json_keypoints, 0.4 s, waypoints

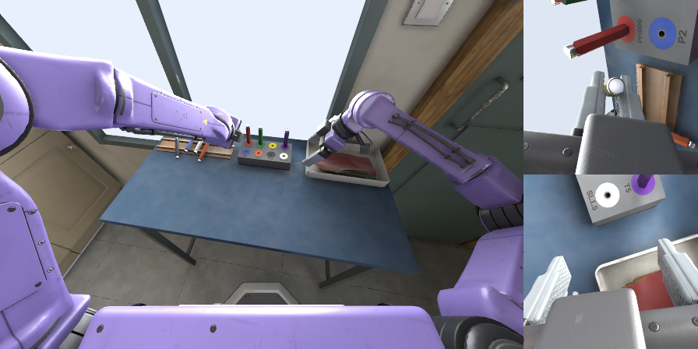R 545 -163 109, 23 44 -87, 94 -32 9, 93. L 621 93 116, 71 -11 -69, -60 41 -69, 15. Base. Head 0 52. Camera 125 0 518, 62 0 -79, 0 -100 0
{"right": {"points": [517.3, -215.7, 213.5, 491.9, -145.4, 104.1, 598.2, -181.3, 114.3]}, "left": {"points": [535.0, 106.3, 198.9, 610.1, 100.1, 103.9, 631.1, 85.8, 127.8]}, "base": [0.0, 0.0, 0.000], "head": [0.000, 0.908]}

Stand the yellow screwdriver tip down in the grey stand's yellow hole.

{"right": {"points": [517.2, -215.8, 213.4, 491.8, -145.4, 104.0, 598.1, -181.3, 114.2]}, "left": {"points": [530.5, 75.7, 219.7, 605.9, 63.0, 126.8, 620.7, 64.4, 140.7]}, "head": [-0.003, 0.910]}
